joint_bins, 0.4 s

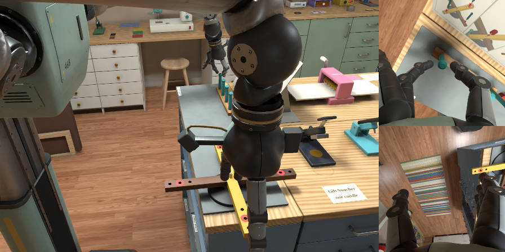R joints 146 53 -143 109 -76 26 44, 483 -380 1205, 0 -1 -100, 0 100 -1, 126, tips 0 -75 145, 23 74 147, 0 74 147, -23 74 147. L joints 95 64 -124 58 -52 8 -143, 560 676 975, 20 16 -97, 60 -80 0, 30, tips 0 25 145, 23 -101 131, 0 -23 146, -23 -98 133. Torso joints 869. Base. Camera 401 -687 1544, 0 84 -54, 100 -1 -2

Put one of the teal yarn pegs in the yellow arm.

128 128 128 128 128 128 128 255 128 128 128 128 128 128 128 128 128 128 128 128 119 125 128 124 136 130 130 63 128 128 128 128 128 128 128 128 128 128 127 127 128 128 128 128
